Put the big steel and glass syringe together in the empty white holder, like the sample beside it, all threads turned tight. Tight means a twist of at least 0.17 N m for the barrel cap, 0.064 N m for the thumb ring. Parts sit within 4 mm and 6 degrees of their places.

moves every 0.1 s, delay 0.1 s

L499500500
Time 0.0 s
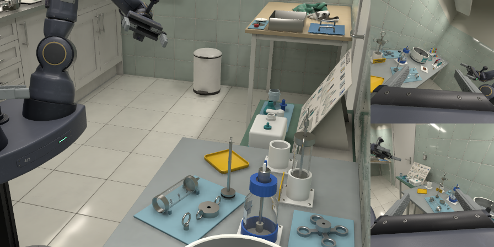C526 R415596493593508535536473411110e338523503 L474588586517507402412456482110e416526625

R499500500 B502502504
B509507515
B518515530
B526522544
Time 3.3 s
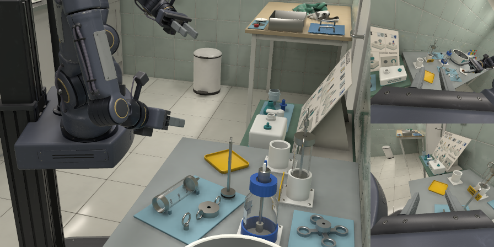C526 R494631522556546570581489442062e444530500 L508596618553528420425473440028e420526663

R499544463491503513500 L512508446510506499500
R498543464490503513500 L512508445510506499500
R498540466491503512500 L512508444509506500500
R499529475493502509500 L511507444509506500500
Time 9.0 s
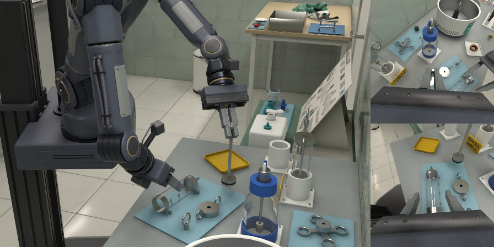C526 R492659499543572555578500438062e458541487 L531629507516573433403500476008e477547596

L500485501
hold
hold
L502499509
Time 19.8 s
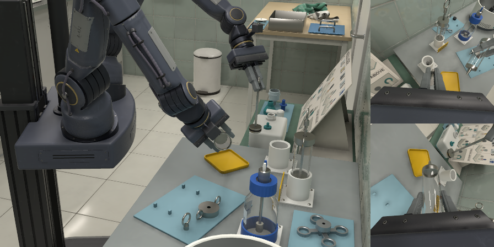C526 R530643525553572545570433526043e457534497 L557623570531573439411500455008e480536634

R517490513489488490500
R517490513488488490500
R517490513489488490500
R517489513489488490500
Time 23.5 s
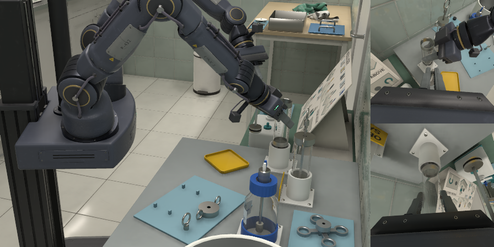C526 R575642554564570533455500589043e488546508 L557623571531573439411500455008e480536634

R499514500
R498512500501500500500
R498508500
R499504500
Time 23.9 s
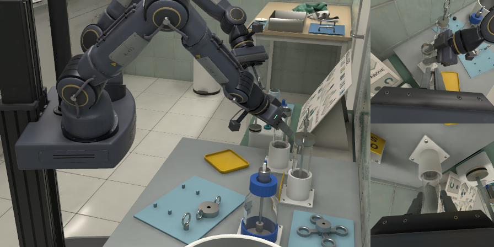C526 R575649554564570533455500589043e492551505 L557623571531573439411500455008e480536634

R499501501
hold
hold
R499500501500500500523
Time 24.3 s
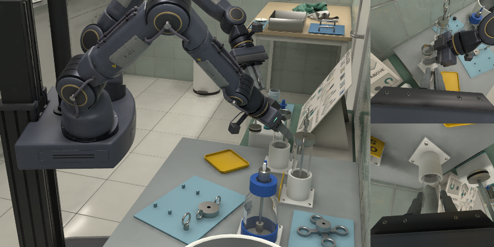C526 R574650554564569533455499589043e492552504 L557623570531573439411500455008e480536634

hold
hold
hold
hold
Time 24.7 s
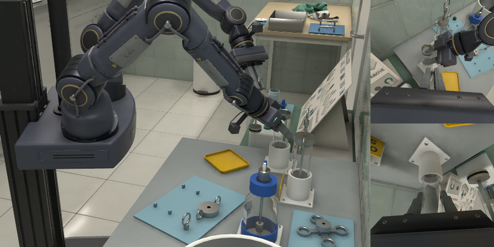C526 R575650554564570533455500589043e493552504 L557623570531573439411500455008e480536634

hold
R499499500
hold
R497497500
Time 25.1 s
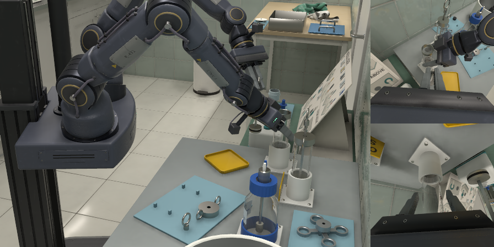C526 R574650554564570533455499589066e493552504 L557623570531573439411500455008e480536634

R494494498
R487486494 L498496499
R478476489 L497490497
R471467485 L497480494
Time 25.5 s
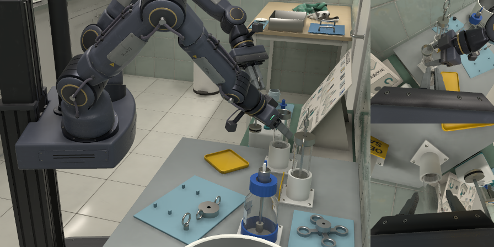C526 R571647552564569533455499589066e490550503 L557623570531573439411500455008e480536634

R466462483 L499470489
R469467485 L502464485
R476475489 L507460483
R487486494 L512462482
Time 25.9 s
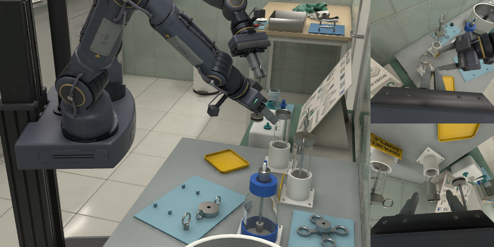C526 R558632545564569533455500589066e472538500 L557610565531573439411500455008e475533631

R495494498 L516464481
L520468481
R499499501 L523471480
L522482482
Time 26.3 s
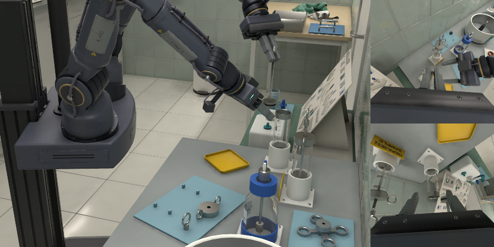C526 R556630544564569533455499589066e467536500 L565596557531573439411500455008e475535624

L518495485
L513503491
L506505496
L500503500500500499500
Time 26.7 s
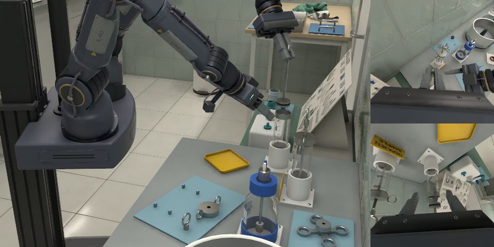C526 R556630544564570533455499589066e467536501 L572594551531573439411500455008e482541617

hold
hold
hold
R495502495498499502497 L499502501
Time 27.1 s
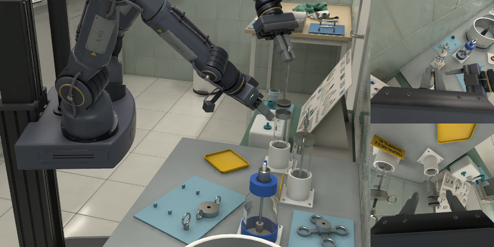C526 R556630544564569533455499589066e467536501 L572595551531573439411501455008e482541617

R489505488496498504500 L499504501
R482509477492496507500 L499508501
R475512467489494509500 L499511501
R472513462488493511500 L499516502
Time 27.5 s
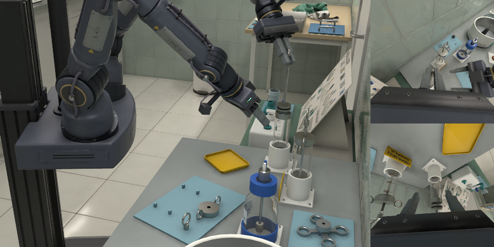C526 R551633537557577530451503587063e465534503 L572598551531573439411501455008e482541617

R469513459488493512500 L499521502
R469511459488493513500 L499528501
R469511458488492513500 L498533501
R469511458489492513500 L498536501
